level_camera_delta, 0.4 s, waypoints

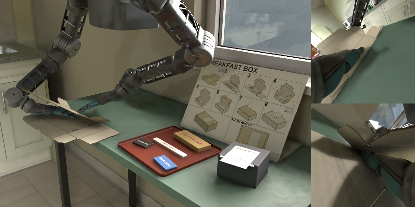R -442 579 1331, 38 93 -1, 93 -38 -3, 30, tips 56 104 75, 27 143 97, 4 154 101, -18 145 98. L -229 530 1313, -15 99 -3, 98 16 13, 32, tips 55 -104 75, 26 -145 95, 6 -157 98, -18 -149 90. Base. Camera 1330, 0 33 94, 100 0 0

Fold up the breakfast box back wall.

R500510501501499508485t500500500i500489511m502492509r502492508 L499519494500499493485t500500500i501500501m496510510r502504507 B500500500
